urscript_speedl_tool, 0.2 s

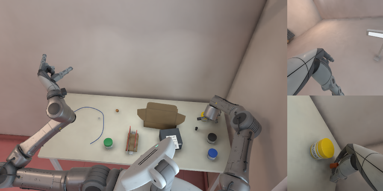R 510 1258 950, 47 88 -5, 15 -2 99, 3, tips 18 37 122, 18 67 124, 7 47 73, -11 44 65. L -368 670 805, 26 -10 96, 91 35 -21, 73, tips 9 10 133, 16 -111 135, 7 -47 81, -11 -43 71. Base. Camera 2061, 1 74 68, 100 -2 0

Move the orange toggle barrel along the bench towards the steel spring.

speedl(in_tool([-0.031, 0.049, -0.114, 0.04, -0.01, 0.07]), a=5) # right
rq_move(255) # right
set_thumb([0.000, 0.000, 0.000]) # right
set_index([0.000, 0.000, 0.000]) # right
set_middle([0.000, 0.005, -0.005]) # right
set_ring([0.000, 0.001, -0.005]) # right
speedl(in_tool([0.000, 0.000, 0.000, 0.00, 0.00, 0.00]), a=5) # left
rq_move(76) # left
set_thumb([0.000, 0.000, 0.000]) # left
set_index([0.000, 0.000, 0.000]) # left
set_middle([0.000, 0.000, 0.000]) # left
set_ring([0.000, 0.000, 0.000]) # left
set_base([0.000, 0.000, 0.00])
